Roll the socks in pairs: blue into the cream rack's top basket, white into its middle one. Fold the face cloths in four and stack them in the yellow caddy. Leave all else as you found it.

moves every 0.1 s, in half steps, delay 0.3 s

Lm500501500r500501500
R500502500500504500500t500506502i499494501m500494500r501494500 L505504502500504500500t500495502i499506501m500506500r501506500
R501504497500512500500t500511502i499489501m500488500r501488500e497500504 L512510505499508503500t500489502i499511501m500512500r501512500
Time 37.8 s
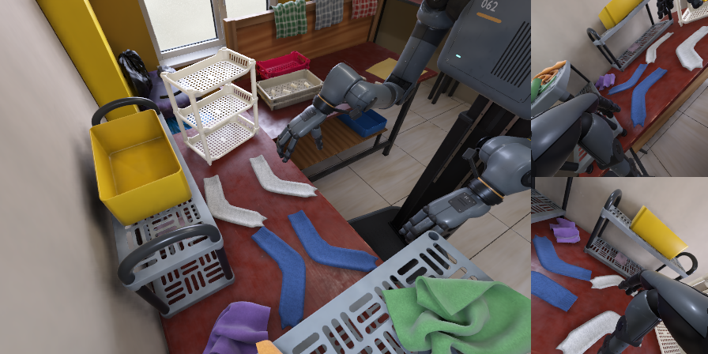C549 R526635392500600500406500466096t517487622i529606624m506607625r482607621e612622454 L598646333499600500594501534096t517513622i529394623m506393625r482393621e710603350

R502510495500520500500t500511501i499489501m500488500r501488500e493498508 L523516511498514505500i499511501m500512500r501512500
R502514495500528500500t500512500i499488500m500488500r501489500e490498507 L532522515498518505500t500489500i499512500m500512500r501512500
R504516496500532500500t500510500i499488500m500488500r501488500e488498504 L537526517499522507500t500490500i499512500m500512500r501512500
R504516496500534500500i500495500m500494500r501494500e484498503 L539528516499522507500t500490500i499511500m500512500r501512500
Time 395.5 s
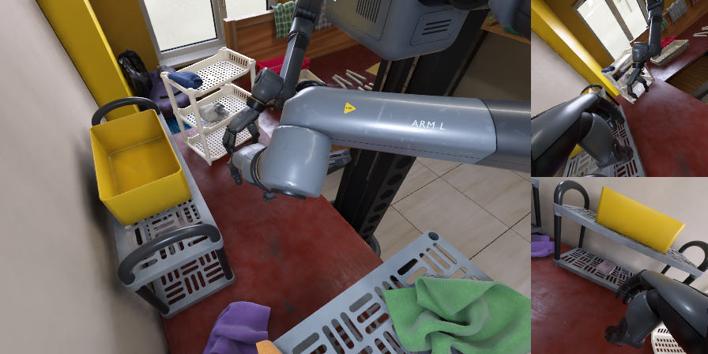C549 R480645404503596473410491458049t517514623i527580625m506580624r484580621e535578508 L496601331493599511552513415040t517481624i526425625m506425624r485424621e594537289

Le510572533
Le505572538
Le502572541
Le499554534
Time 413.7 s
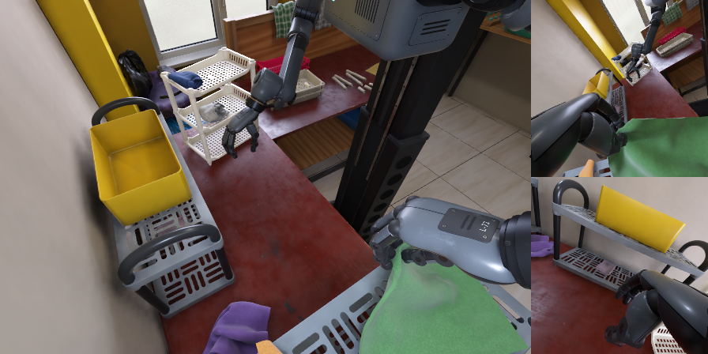C549 R480645404503596473410491458049t517514623i527580625m506580624r484580621e535578508 L544583290495600506572508431002t518459622i525441624m506441624r487445621e633549317

L443492542506490495500r500501500e478484469
L443494542505488493500m500504498e475484468
L443494544505488493500t501489496i499509497m500505498e471488468
L443494544508488494500
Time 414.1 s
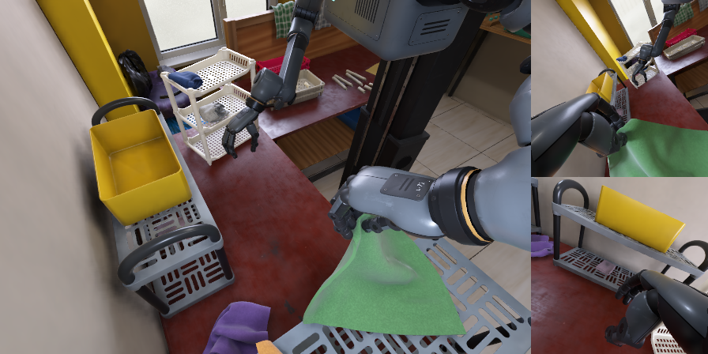C549 R480645404503596473410491458049t517514623i527580625m506580624r484580621e535578508 L531580300498600510576508435002t518459622i525441625m506441624r487445621e628547311

L444496545508486494500
L445498547509484491500r500501500
L446504549509484491500
L449508550511482490500
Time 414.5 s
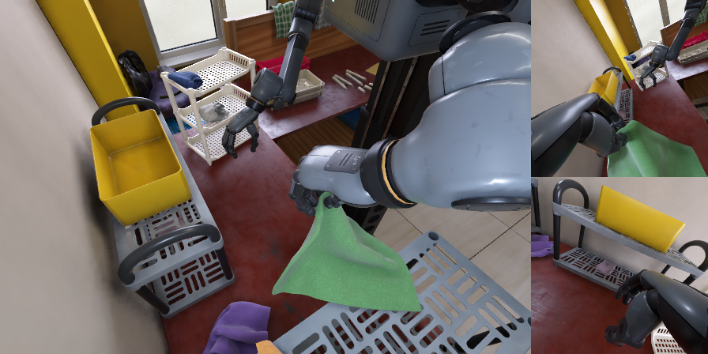C549 R480645404503596473410491458049t517514623i527580625m506580624r484580621e535579508 L521579308503599514581506441001t517459622i525441625m506441624r487446621e623545305

L451514549513478489500
L452522548513476489500
L454528547513476489500
L458532545515474490500
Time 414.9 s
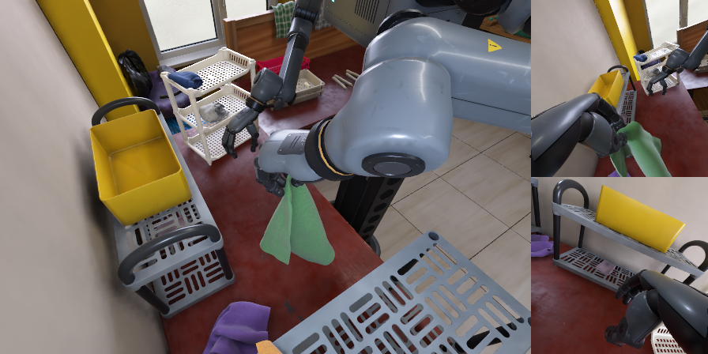C549 R480645404503596473410491458049t517514623i527580625m506580624r484580621e535579508 L508580320509597523589502454001t517459622i525441625m506441624r487447621e612540296

L460536545517472489500
L461538544517470489500
L465538542518470491500
L468538538518472491500
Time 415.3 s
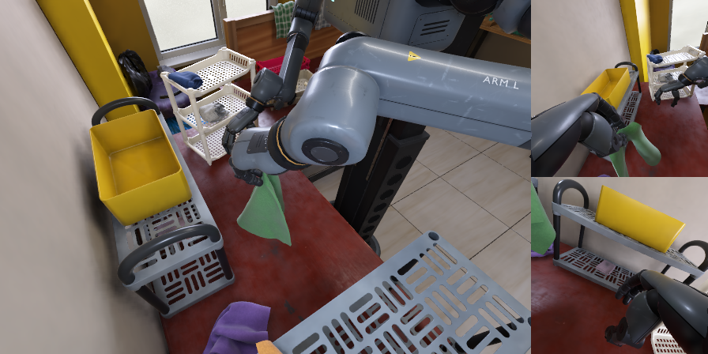C549 R480645404503596473410491458049t517514623i527580625m506580624r484580621e535579508 L500585329513594533595498469001t517459622i525441625m506441624r487447621e605540293

L476534532514478493500
L484524521511484495500
L492512511506490499500
hold
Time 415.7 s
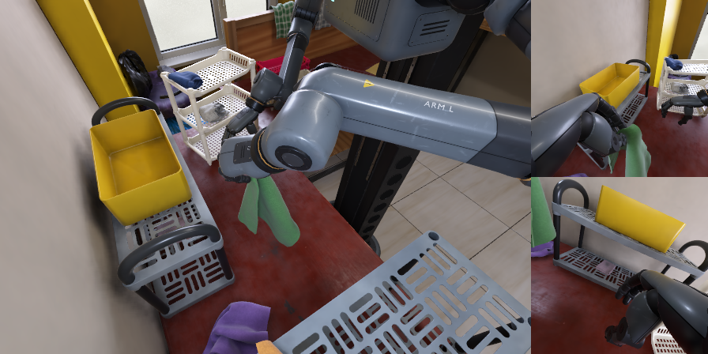C549 R480645404503596473410491458049t517514623i527580625m506580624r484580621e535579508 L491594340511586549599492491001t516459622i525442625m506441624r487447621e598549293

hold
hold
hold
hold
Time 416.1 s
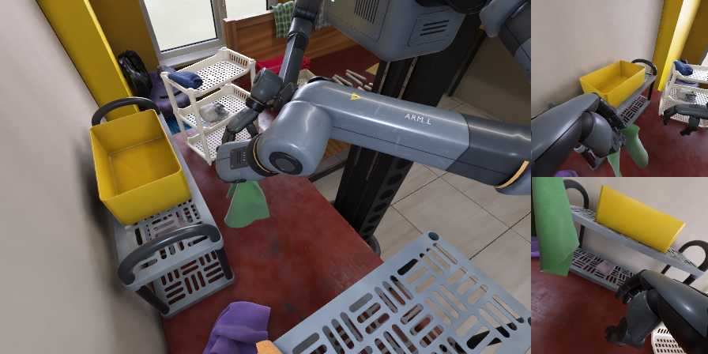C549 R480645404503596473410491458049t517514623i527580625m506580624r484580621e535579508 L489596342509584553600491496001t516459622i525442625m506441624r487447621e597551294

hold
hold
hold
hold
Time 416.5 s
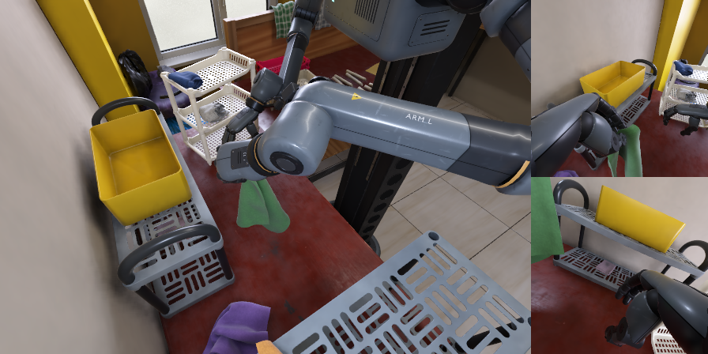C549 R480645404503596473410491458049t517514623i527580625m506580624r484580621e535579508 L489596342509584553600492496001t516459622i525442625m506441624r487447621e598551294

hold
hold
hold
hold
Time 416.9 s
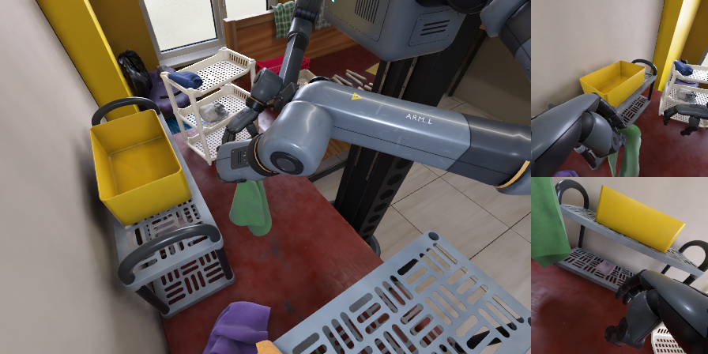C549 R480645404503596473410491458049t517514623i527580625m506580624r484580621e535579508 L490596342509584553600492496001t516459622i525442625m506441624r487447621e598551294

hold
hold
hold
hold
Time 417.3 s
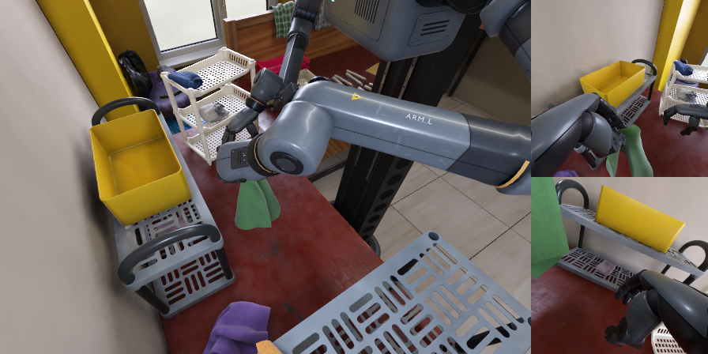C549 R480645404503596473410491458049t517514623i527580625m506580624r484580621e535579508 L490596342509584553600492496001t516459622i525442625m506441624r487447621e598551294

hold
hold
hold
hold
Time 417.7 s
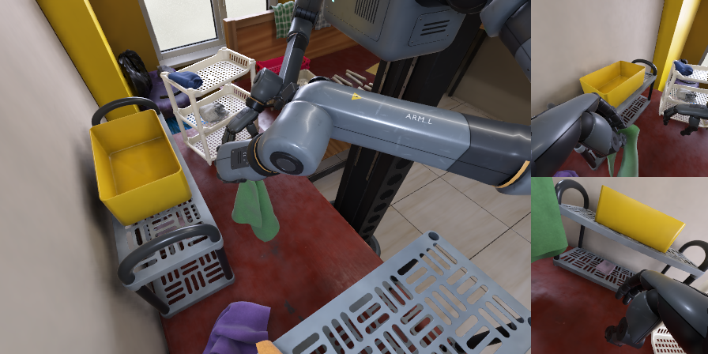C549 R480645404503596473410491458049t517514623i527580625m506580624r484580621e535579508 L490596342509584553600492496001t516459622i525442625m506441624r487447621e598551294

hold
hold
hold
hold
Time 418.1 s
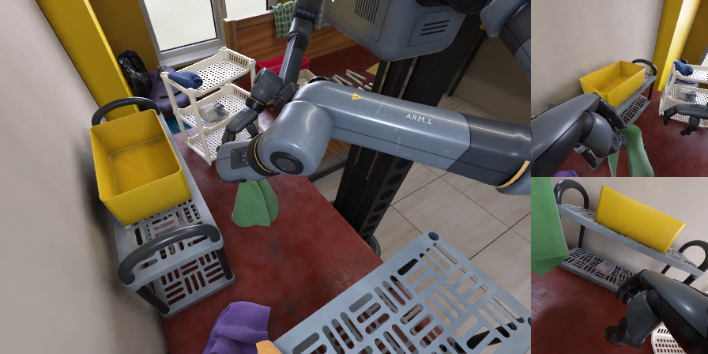C549 R480645404503596473410491458049t517514623i527580625m506580624r484580621e535579508 L490596342509584553600492496001t516459622i525442625m506441624r487447621e598551294

hold
hold
hold
hold
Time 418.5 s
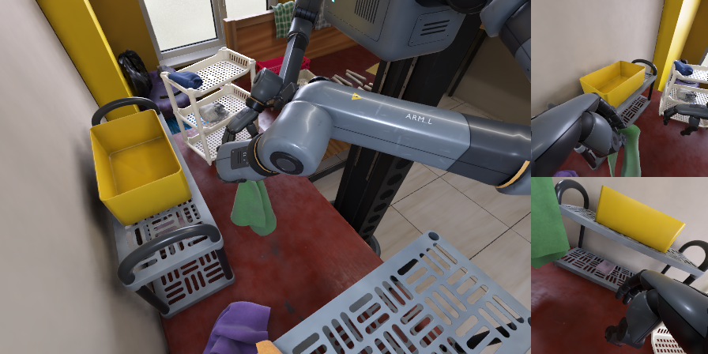C549 R480645404503596473410491458049t517514623i527580625m506580624r484580621e535579508 L490596342509584553600492496001t516459622i525442625m506441624r487447621e598551294

hold
hold
hold
hold
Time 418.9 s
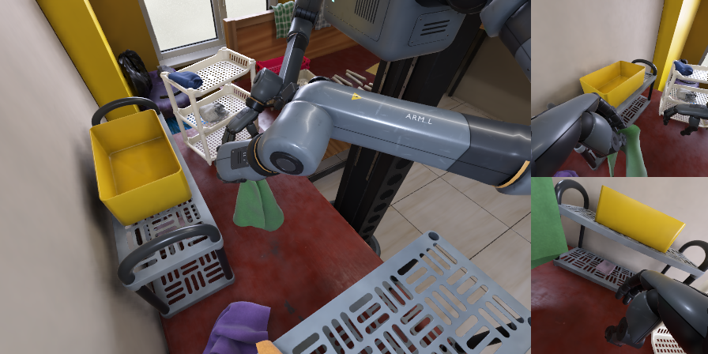C549 R480645404503596473410491458049t517514623i527580625m506580624r484580621e535579508 L490596342509584553600492496001t516459622i525442625m506441624r487447621e598551294

hold
hold
hold
hold
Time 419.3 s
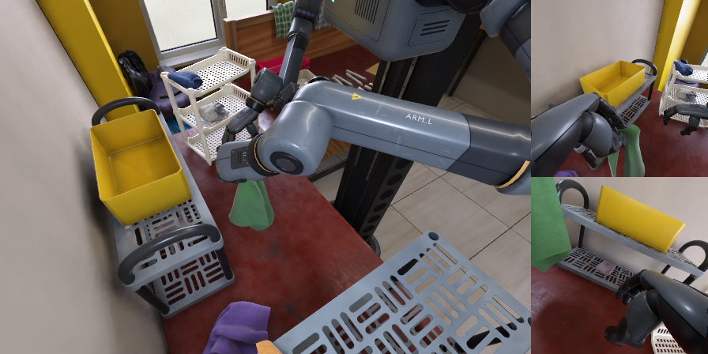C549 R480645404503596473410491458049t517514623i527580625m506580624r484580621e535579508 L490596342509584553600492496001t516459622i525442625m506441624r487447621e598551294

hold
hold
hold
hold
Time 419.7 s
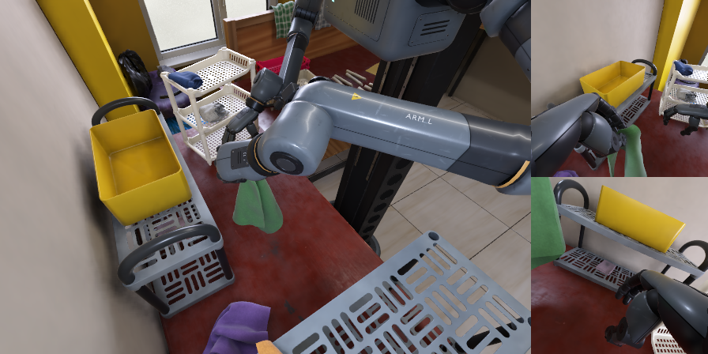C549 R480645404503596473410491458049t517514623i527580625m506580624r484580621e535579508 L490596342509584553600492496001t516459622i525442625m506441624r487447621e598551294

hold
hold
hold
hold
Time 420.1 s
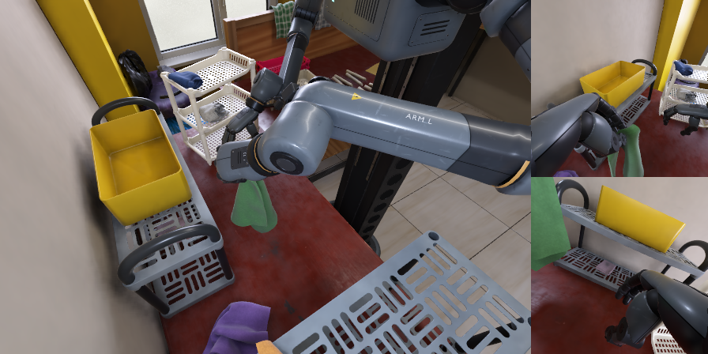C549 R480645404503596473410491458049t517514623i527580625m506580624r484580621e535579508 L490596342509584553600492496001t516459622i525442625m506441624r487447621e598551294

hold
hold
hold
hold
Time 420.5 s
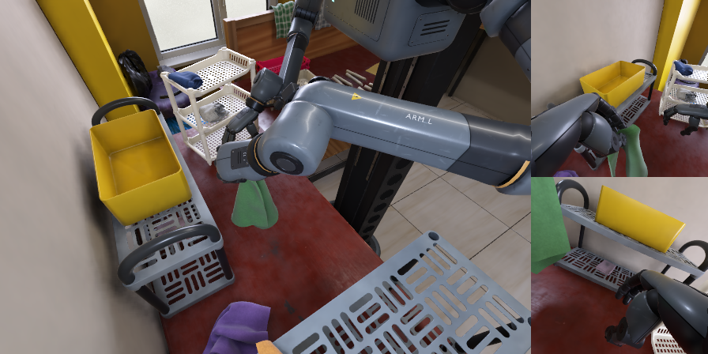C549 R480645404503596473410491458049t517514623i527580625m506580624r484580621e535579508 L490596342509584553600492496001t516459622i525442625m506441624r487447621e598551294

hold
hold
hold
hold
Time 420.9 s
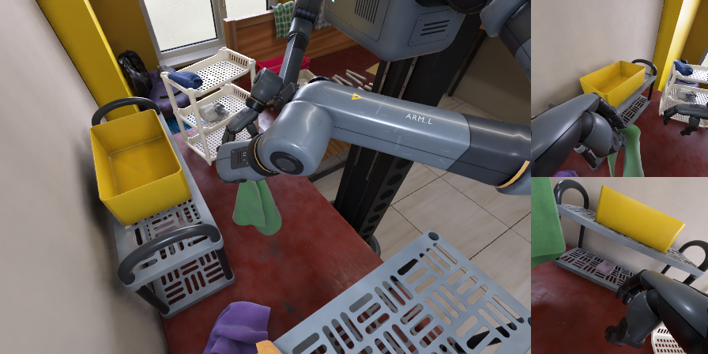C549 R480645404503596473410491458049t517514623i527580625m506580624r484580621e535579508 L490596342509584553600492496001t516459622i525442625m506441624r487447621e598551294

hold
hold
hold
hold
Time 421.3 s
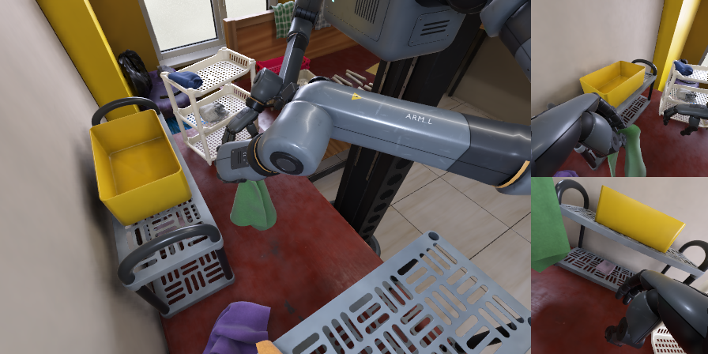C549 R480645404503596473410491458049t517514623i527580625m506580624r484580621e535579508 L490596342509584553600492496001t516459622i525442625m506441624r487447621e598551294

hold
hold
hold
hold
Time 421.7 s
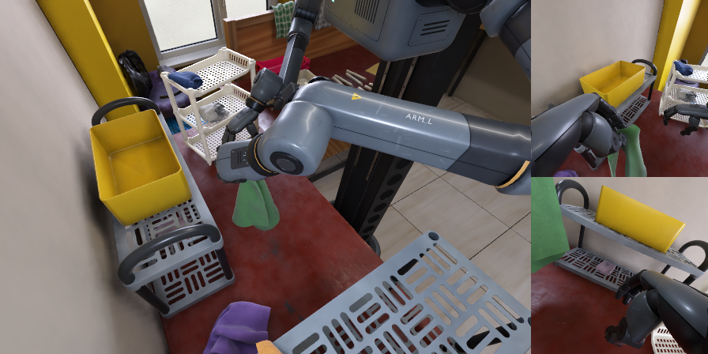C549 R480645404503596473410491458049t517514623i527580625m506580624r484580621e535579508 L490596342509584553600492496001t516459622i525442625m506441624r487447621e598551294

hold
hold
hold
R502498495495502498500 L500500500500506500500
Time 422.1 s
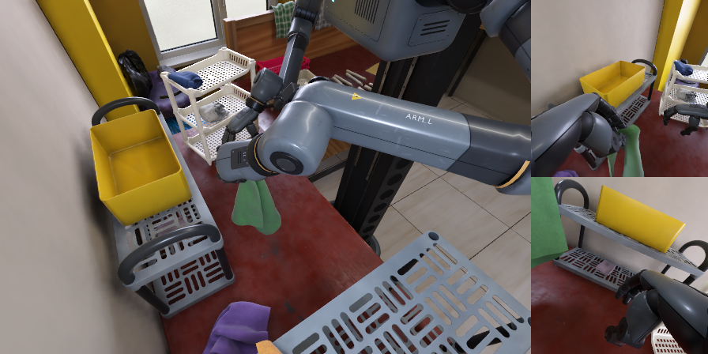C549 R480645404503596473410491458049t517514623i527580625m506580624r484580621e535579508 L490596342509584553600492496001t516459622i525442625m506441624r487447621e598551294

R504496489488502495500 L499500498500512500500
R505494482482502491500 L499500494498518501500
R506494477479504488500 L497500490497524499500
R508494476476506487500 L496500491499526498500
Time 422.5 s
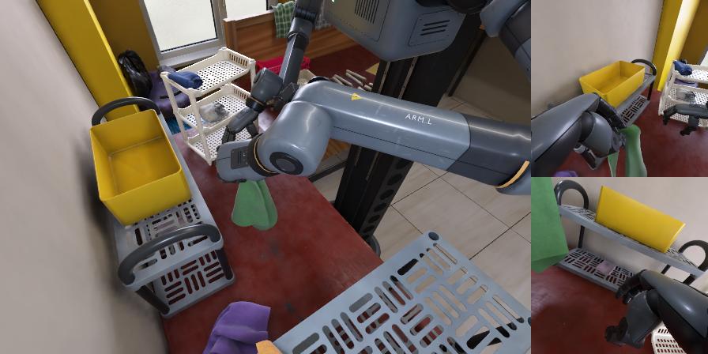C549 R480645403504595470409491459049t517514623i527580625m506580624r484580621e535579508 L490596342511584553599492493001t516459622i525442625m506441624r487447621e596550294

R508492476474506488500 L496498493500526500500
R507492474474506488500 L498498492501526502500
R509492473474506488500 L498498492500526500500
R510492475474506488500 L498500492500526500500
